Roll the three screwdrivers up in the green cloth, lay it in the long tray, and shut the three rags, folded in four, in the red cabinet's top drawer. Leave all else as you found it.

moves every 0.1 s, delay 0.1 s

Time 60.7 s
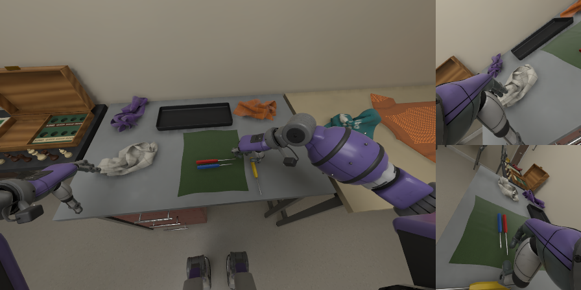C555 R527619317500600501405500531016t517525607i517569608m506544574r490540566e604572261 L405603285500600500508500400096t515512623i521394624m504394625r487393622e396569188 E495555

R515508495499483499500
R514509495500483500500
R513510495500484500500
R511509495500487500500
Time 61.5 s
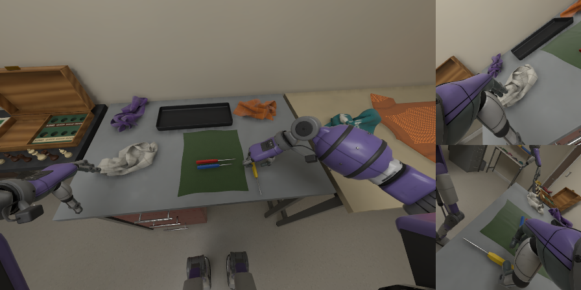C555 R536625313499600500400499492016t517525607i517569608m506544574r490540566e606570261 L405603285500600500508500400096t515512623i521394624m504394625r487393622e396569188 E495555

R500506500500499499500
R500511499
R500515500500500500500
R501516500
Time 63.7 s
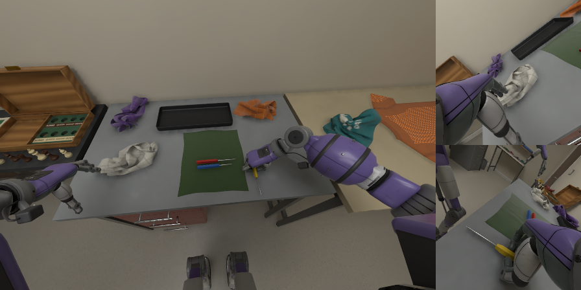C555 R536636313500600500400500492006t518531607i519560608m506544574r490540566e603574261 L405603285500600500508500400096t515512623i521394624m504394625r487393622e396569188 E495555

Rm500500497r500500497
Rt500504499i500497499m500500497
Rm500500497r500500497
Rm500500497r500500497
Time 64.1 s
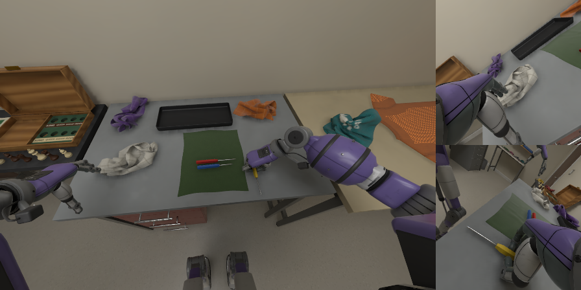C555 R536636313500600500400500492005t518532606i518560607m506544571r490540563e603574261 L405603285500600500508500400096t515512623i521394624m504394625r487393622e396569188 E495555

Rm500500497
Rm500500497r500501497
hold
R501501500m500500497
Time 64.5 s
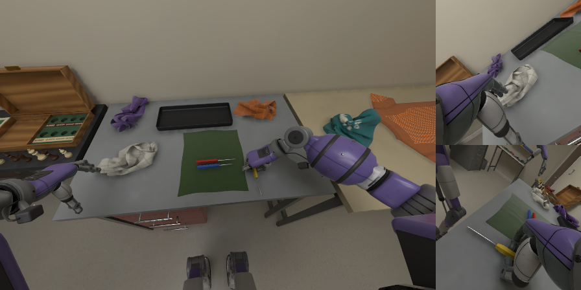C555 R536636313500600500400500492004t518533606i518560607m506544567r490541559e603574261 L405603285500600500508500400096t515512623i521394624m504394625r487393622e396569188 E495555

R501499500m500501498r499501499
R501496500
R500493500e504494502
R500490500
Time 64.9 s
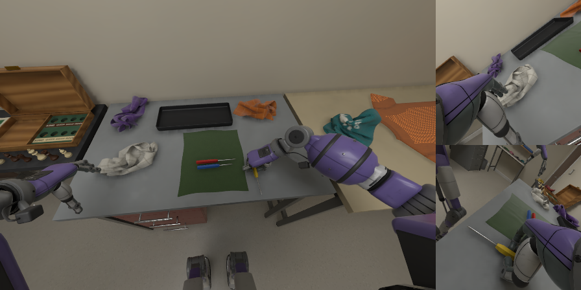C555 R536635313500600500400500492005t518533606i518560607m506545565r489542558e603574261 L405603285500600500508500400096t515512623i521394624m504394625r487393622e396569188 E495555

R500489500
R500488500
R500486500500502500500
R499484500500504500500
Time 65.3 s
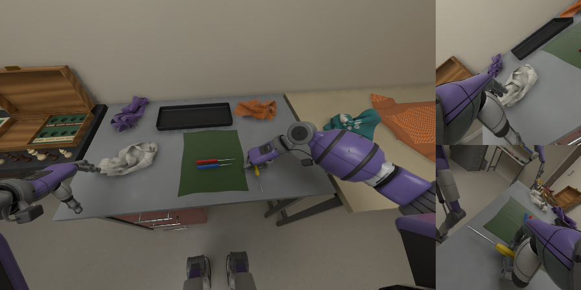C555 R536630313500600500400500492005t518533606i518560607m506545565r489542557e605571261 L405603285500600500508500400096t515512623i521394624m504394625r487393622e396569188 E495555

R495479501500508500500
R490475502500511500500
R488479503500514500500
R486486503500515501500
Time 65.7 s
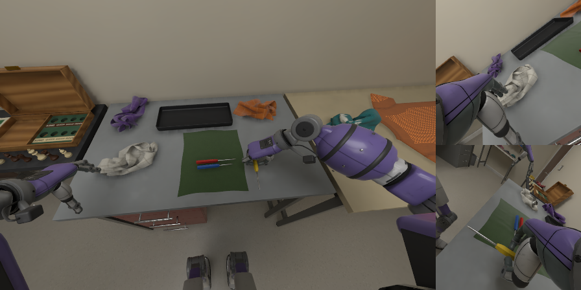C555 R534621314500600500400500505005t518533606i518560607m506545565r489542557e607569261 L405603285500600500508500400096t515512623i521394624m504394625r487393622e396569188 E495555

R485493503500516501500
R484495503500516500500
R484497503500517500500
R483498503500517500500
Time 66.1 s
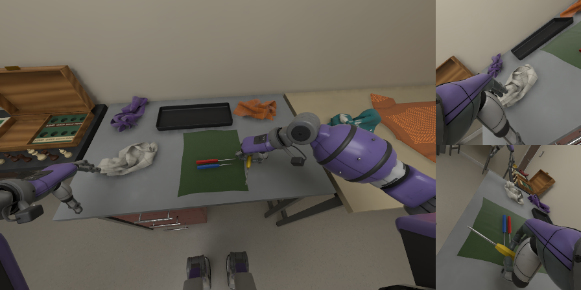C555 R527618315500600500404500528005t518533606i518560607m506545565r489542557e606570261 L405603285500600500508500400096t515512623i521394624m504394625r487393622e396569188 E495555

R481498502500517500500
R481498502500516500500
R481499503500516500500
R481499503500517500500
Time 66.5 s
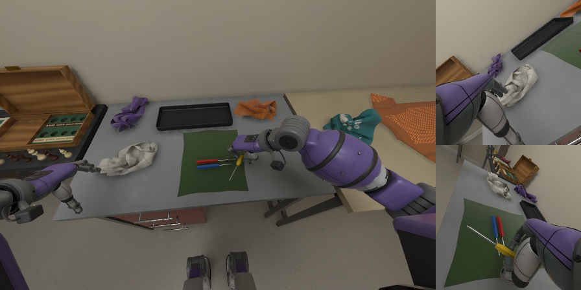C555 R519617316500600500414500551005t518533606i518560607m506545565r489542557e601575262 L405603285500600500508500400096t515512623i521394624m504394625r487393622e396569188 E495555

R482499503500517500500
R482499503500517500500
R484500503500517500500
R484500502501517500500
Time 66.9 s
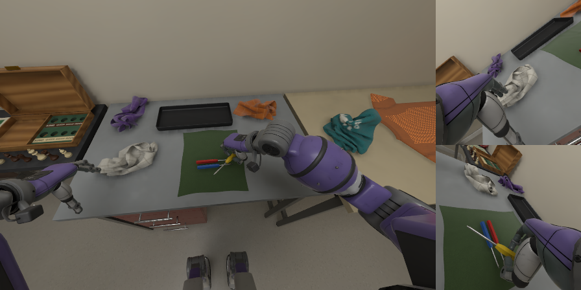C555 R512616318500600499430500571005t518533606i518560607m506545565r489542557e593582263 L405603285500600500508500400096t515512623i521394624m504394625r487393622e396569188 E495555

R485502502501516500500
R484504502500516500500
R485506502500517499500
R485507502500517499500
